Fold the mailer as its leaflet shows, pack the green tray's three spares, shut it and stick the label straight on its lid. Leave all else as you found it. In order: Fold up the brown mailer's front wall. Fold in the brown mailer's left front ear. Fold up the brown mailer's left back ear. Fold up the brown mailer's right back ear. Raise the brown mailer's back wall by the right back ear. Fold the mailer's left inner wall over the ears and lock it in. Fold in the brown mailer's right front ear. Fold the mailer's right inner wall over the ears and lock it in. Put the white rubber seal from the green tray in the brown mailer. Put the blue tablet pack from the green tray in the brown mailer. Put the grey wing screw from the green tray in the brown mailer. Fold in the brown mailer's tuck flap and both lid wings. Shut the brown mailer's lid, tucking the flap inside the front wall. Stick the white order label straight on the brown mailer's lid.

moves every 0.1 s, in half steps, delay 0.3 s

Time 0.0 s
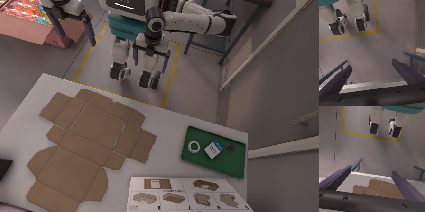C565 R429636382500600500597500475128e379581437 L509659371500600500597500475128e580604390

hold
R500494500 L500496500
R500482500e500482500 L500482500e500482500
R500466500e500464500 L500466500e500464500
R500454500e500456500 L500454500e500456500
R500448500e502456501 L500448500e498456499
R500452500e502458501 L500452500e498456499
R500460500e500460500 L500460500e500458500
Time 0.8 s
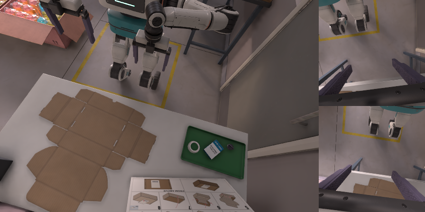C565 R429629382500600500597500475128e379574437 L509652371500600500597500475128e580597391

R500462500e500460500 L500462500e500460500
R500462500e500460500 L500462500e500462500
R500470500e498462499 L500468500e501464498
R500484500e496474498 L500484500e503474499
hold
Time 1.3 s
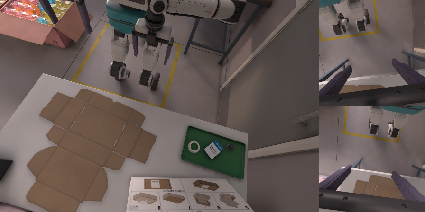C565 R429616382500600500597500475128e379563437 L509640371500600500597500475128e580586391

hold
hold
hold
hold
B504500503
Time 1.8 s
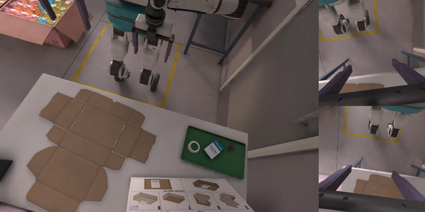C565 R429615382500600500597500475128e379559437 L509638371500600500597500475128e580582390

B515500510
B528500520
B540501528
R502502496 L502502496 B550502535
L503500499 B557502540
B560502542
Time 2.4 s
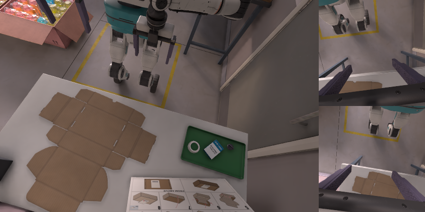C565 R431614372500600499598500479128e379559420 L511638364500600500598500479128e582582385

B561502543
R500500500 B559503542
B554502539
B546502533
B536501526
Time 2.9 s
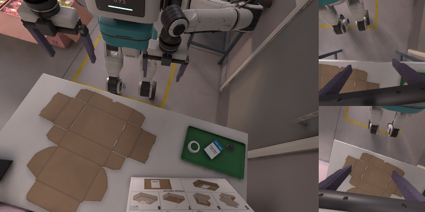C565 R443615333500600500600500495128e384559372 L523638338500600500600500495128e591582370

B525501517
R498498504 B512500508
L497498501
L496498503
hold
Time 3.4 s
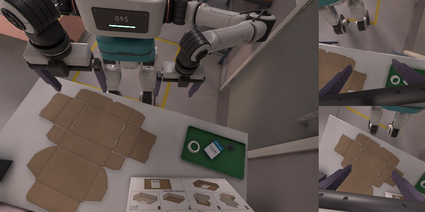C565 R454615309500600500600500505128e390559346 L534638322500600500600500505128e596582362

hold
hold
hold
R497510496502512496482 L480510504500490500460
R493524492505524494500 L458522509500476500460
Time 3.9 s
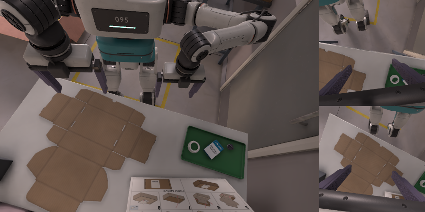C565 R454615310500600500600500505128e390559347 L533638323500600500600500505128e596582363

R486538487507538490500 L433534514500464500460
R484548483509548486500 L413542518500454500460
R482552482509552486500 L406544519500450500460e439482451
R483552481511554487500 L408544520500448500460e434482453
R485550481511554487500 L408544520499448502460e429488454
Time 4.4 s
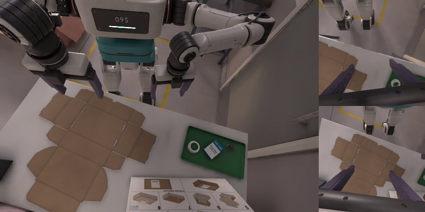C565 R452621307506600503598494482110e384564346 L522644325500600500597500526090e588581355

R485550481509552486500e464524509 L408546520499448502460
R484550479510552485500e463522511 L406546519499448502460
R484548479510554485500 L406546519501450503460
R484550479509554486500 L411546519501450503460
R484550479509552486500 L418550518499454502460
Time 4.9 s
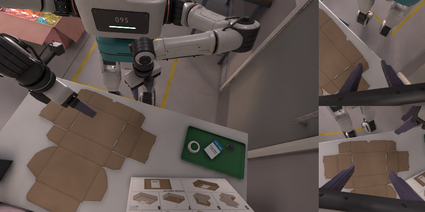C565 R447635302522597505575487436110e374571347 L496656331501600500573499569048e566577342

R484550479509552486500 L438564512499466502462
R482550478509554486500 L463578507499480502500
R483548476509554486500e475520515 L485572504499490502500
R483548476511552487500e478520514 L496554500
R483548476509552486500e476530513 L500530500
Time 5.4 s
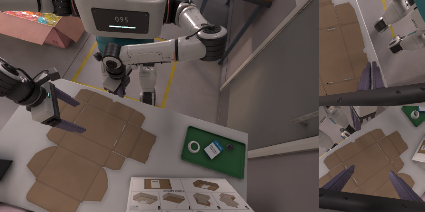C565 R443649296537593499531487406110e365579351 L475672335501600501541499591000e545583334

R481552475509552486500e474536512
R480554477509550486500e477536511
R483558481508546488500e480540508
R489578486505530494500e490542497
R495590493502512496500e502538486
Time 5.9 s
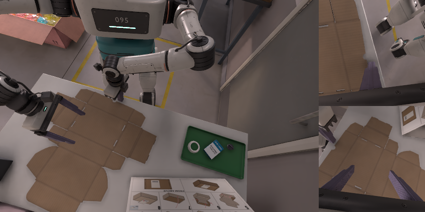C565 R438663290545588487480496402110e359587354 L474682336500600500538500592000e544587333

R498570499500504500500
R500540500
R500526500
R499530502
R499538502
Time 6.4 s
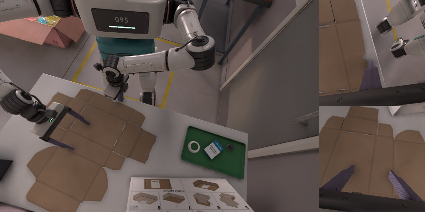C565 R436682287546587481461500408110e359595352 L474682336500600500538500592000e544587333

R499542502
R499544502 L500502496
hold
hold
hold
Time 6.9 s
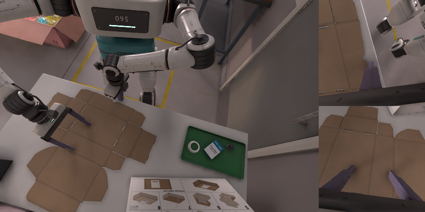C565 R436683287547586480461500408110e358596352 L474682336500600500538500592000e544587333

hold
L499502493
L500502491
hold
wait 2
L499506497
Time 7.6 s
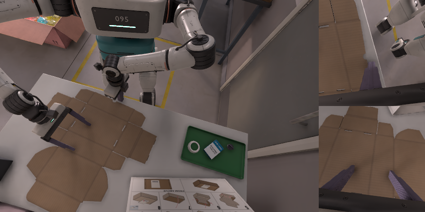C565 R436683287547586480461500408110e358596352 L474682335500600500538500592000e544587333

L496510498
L495516496
L497518492
L497512488
L494504484
L494504484
